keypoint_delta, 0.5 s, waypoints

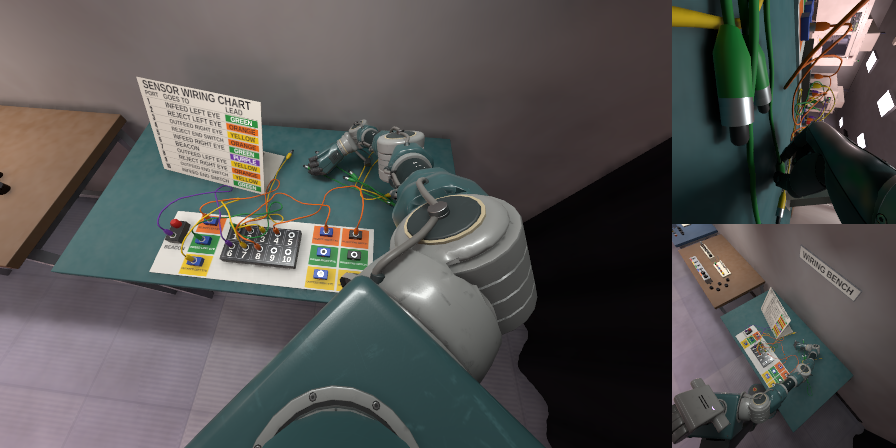R -89 683 567, -72 63 29, -42 -7 -90, 4, tips 13 33 125, 15 60 127, 6 43 74, -10 40 66, -21 39 59. Base. Head -44 64. Camera 694, 0 90 44, 100 0 0

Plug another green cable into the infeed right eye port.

R499502499500500497504501505t503514496i502485495m500500496r500500496l500500497 B500500500 E504499
